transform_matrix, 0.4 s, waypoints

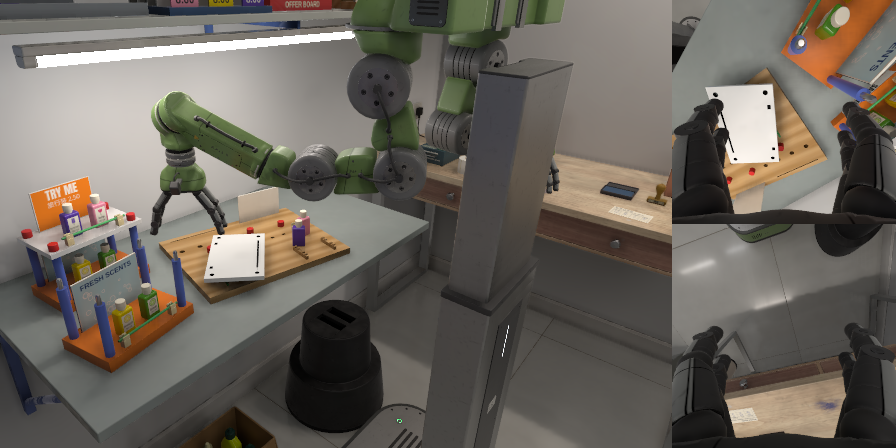R 9 -592 127, 0 0 -100, 97 -24 0, 126, tips 18 -74 147, 18 74 147, -18 74 147, -18 -74 147. L 442 399 186, 1 0 -100, 73 68 1, 126, tips 19 72 147, 18 -74 147, -18 -74 147, -18 74 147. Base. Camera -438 958 677, 57 -70 -44, -77 -64 2
right matrix: 0.241 0.970 -0.002 0.009 0.970 -0.241 0.000 -0.592 0.000 -0.002 -1.000 0.127; gripper: 0.126; thumb: 0.018 -0.074 0.147; index: 0.018 0.074 0.147; middle: -0.018 0.074 0.147; ring: -0.018 -0.074 0.147
left matrix: -0.681 0.733 0.007 0.442 0.733 0.681 0.001 0.399 -0.004 0.006 -1.000 0.186; gripper: 0.126; thumb: 0.019 0.072 0.147; index: 0.018 -0.074 0.147; middle: -0.018 -0.074 0.147; ring: -0.018 0.074 0.147
base: 0.000 0.000 0.000

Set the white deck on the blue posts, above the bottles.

right matrix: 0.240 0.971 -0.001 0.010 0.971 -0.240 0.000 -0.592 0.000 -0.001 -1.000 0.126
left matrix: -0.716 0.698 -0.032 0.461 0.698 0.716 -0.010 0.290 0.016 -0.030 -0.999 0.119; thumb: 0.019 0.075 0.147
